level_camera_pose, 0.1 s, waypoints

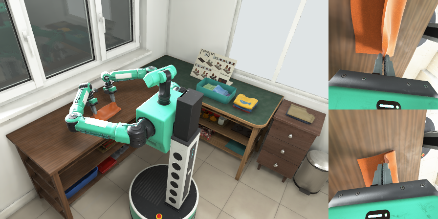R -364 1120 1609, 24 96 -16, 79 -29 -55, 2. L -475 1120 1434, 25 96 -16, 79 -29 -53, 5. Base. Camera 1963, 3 60 80, 100 -5 0
R409780652524596484579471445002 L381780608525596484579471447005 B500500500

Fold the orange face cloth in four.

R401791658530593480578464448000 L373791614531593481578464449007 B500499500
